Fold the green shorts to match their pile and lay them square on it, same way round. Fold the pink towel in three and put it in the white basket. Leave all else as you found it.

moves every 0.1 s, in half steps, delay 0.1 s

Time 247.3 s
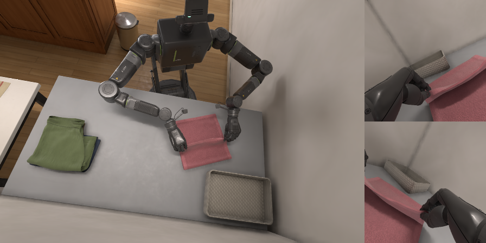C568 R532745305536586463533451419000t515541624i522552626m502549624r487547622l473549609e431708366 L594745320488585449488549586000t515459624i522449626m503449626r488453622l472451609e650711424

R497514505494500500500e528660553 L498518507496500498500
R503506506493500498500e553662562 L498516507496500498500
R503508506493498498500e582664577 L498514507496502498500
R490516501496500498500e609660595 L498514507496502498500
R499498501500500500500 L499498501500500500500
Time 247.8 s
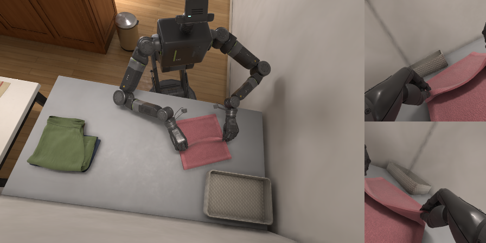C568 R533745306537583458534446423000t515541624i521552626m502549624r487547622l473549609e440745379 L594749321489583446490553584000t515459624i522449626m503449626r488453622l472451609e650715426

hold
hold
L497494503
R500496503
hold
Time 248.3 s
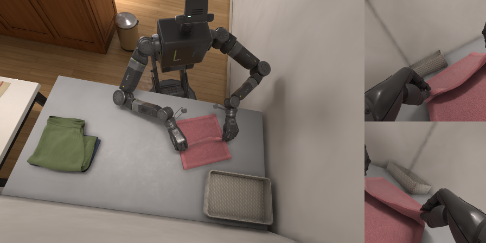C568 R533746306536583459535447423000t515541624i521552626m502549624r487547622l473549609e440744378 L593749321489584447490552585000t515459624i522449626m503449626r488453622l472451609e650715426

hold
R499492499503502500500 L500488500503500500500
R499484496506502500500 L502480496504498502500
R499476493510504502500 L502468490508498503500
R498472489514504504500 L502462487512496505500
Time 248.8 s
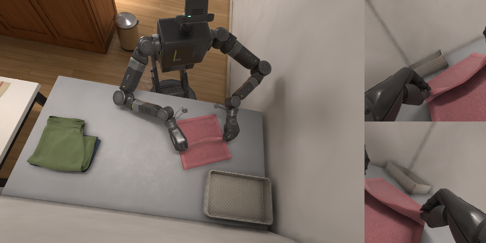C568 R533744305536585461534449421000t515541624i521552626m502549624r487547622l473549609e440743377 L594747320488585449489550586000t515459624i522449626m503449626r488453622l472451609e650714425

R499470484515506502500 L505458485514496504500
R498468483515506502500 L505460482514496504500
R497470481515506502500 L505464479514496504500
R497470479515506502500 L507464478514496504500e487460474
R500472476517504501500 L507468475515496505500
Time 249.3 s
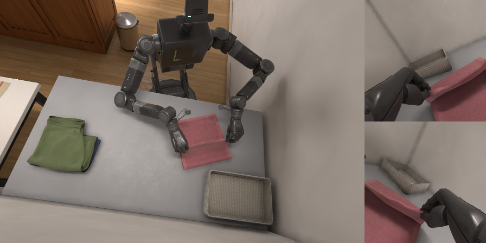C568 R532738301532590471531461414000t515541624i522552626m502549624r487547622l473549609e444737370 L595738316486590459484539591000t515459624i522449626m503449626r488453622l472451609e648705420

R503470473516504499500 L506468473514496506500
R505472469514504501500 L509472471514496506500
R509474468514506501500e540474475 L507474469514496506500
R509478471513504499500e538478479 L507478472511496506500
R505484479508502500500 L505484479507496505500
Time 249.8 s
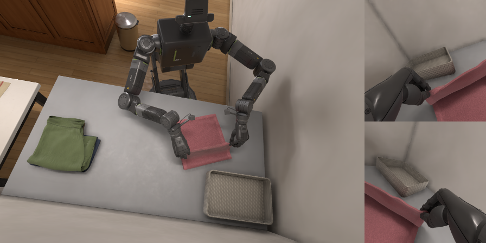C568 R534731293530594482528473408000t515541624i522552626m502549624r487547622l473549609e452729364 L597731308482594470479526594000t515459624i522449626m503449626r488453622l472451609e644698414

R502490490
R499494499501502501500
L499496501500500500500
hold
hold
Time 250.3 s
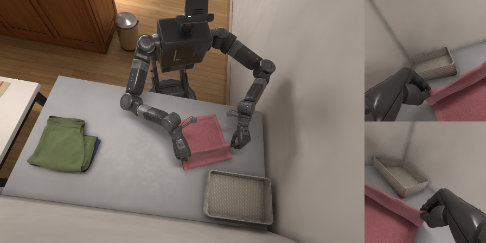C568 R534730291530594485527477407000t515541624i522552626m502549624r487547622l473549609e455727362 L598730306481594472478524594000t515459624i522449626m503449626r488453622l472451609e643696411

hold
R501498501 L500498503
hold
R500498500
hold
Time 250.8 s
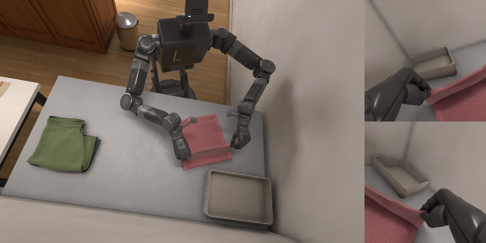C568 R535730291530594485527476407000t515541624i522552626m502549624r487547622l473549609e456727362 L598730306481594472478524594000t515459624i522449626m503449626r488453622l472451609e643696411

hold
R500498503
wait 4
Re492488497
Re476468494
Re465450491
